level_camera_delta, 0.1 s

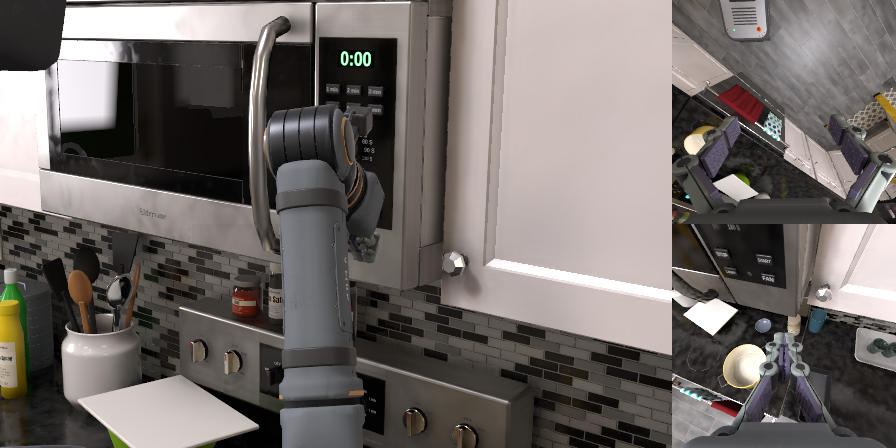R 33 224 944, 24 58 78, 93 8 -35, 0. L -604 269 609, 0 100 0, -99 0 -11, 106. Camera 1702, 0 21 98, 100 -1 0

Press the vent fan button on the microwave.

R483488548500517493500 L499500500500500500500
